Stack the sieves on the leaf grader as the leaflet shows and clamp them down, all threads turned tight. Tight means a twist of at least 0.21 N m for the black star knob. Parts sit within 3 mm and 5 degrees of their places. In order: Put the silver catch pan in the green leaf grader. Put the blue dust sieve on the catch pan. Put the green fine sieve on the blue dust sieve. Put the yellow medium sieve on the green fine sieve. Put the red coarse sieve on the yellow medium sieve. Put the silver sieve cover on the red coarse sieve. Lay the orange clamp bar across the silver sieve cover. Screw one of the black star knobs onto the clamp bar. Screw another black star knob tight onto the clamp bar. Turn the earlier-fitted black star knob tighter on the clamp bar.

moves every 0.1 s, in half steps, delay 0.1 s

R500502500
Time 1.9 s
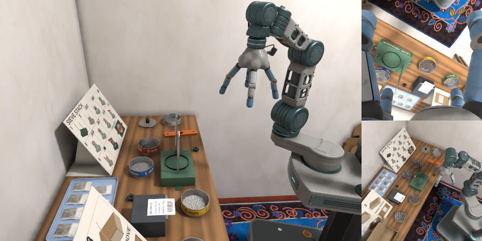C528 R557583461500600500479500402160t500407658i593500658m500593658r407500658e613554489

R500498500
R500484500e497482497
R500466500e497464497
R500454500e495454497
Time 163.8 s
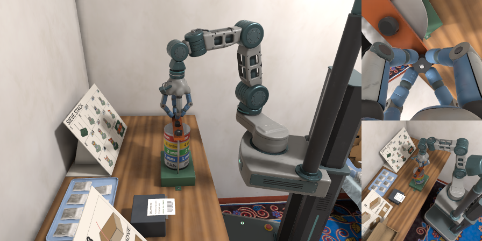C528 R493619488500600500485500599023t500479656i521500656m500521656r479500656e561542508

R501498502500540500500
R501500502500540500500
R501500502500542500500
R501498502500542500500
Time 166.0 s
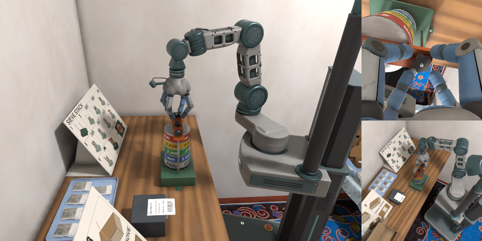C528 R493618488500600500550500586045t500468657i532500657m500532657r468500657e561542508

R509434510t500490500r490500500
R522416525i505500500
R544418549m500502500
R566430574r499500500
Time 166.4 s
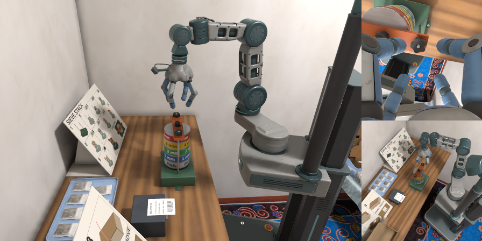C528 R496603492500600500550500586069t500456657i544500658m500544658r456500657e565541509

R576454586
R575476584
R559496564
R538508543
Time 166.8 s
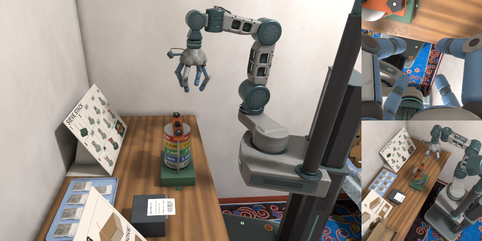C528 R511594508499600500550500586070t500455657i544500658m500544658r456500657e581540513

R520512523
hold
hold
hold
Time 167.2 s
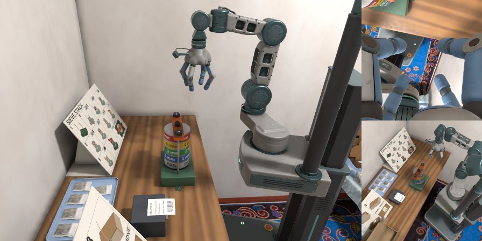C528 R514595513500600500550500586070t500455657i544500658m500544658r456500657e586540514

hold
hold
hold
hold
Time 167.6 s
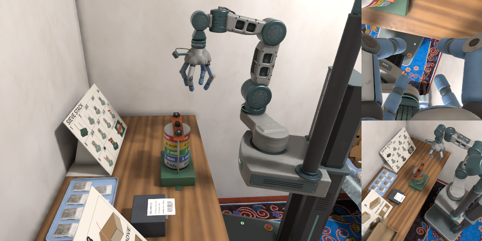C528 R514595513500600500550500586070t500455657i544500658m500544658r456500657e586540514

hold
hold
hold
hold
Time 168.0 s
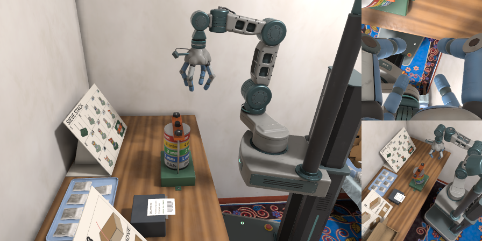C528 R514595513500600500550500586070t500455657i544500658m500544658r456500657e586540514

done
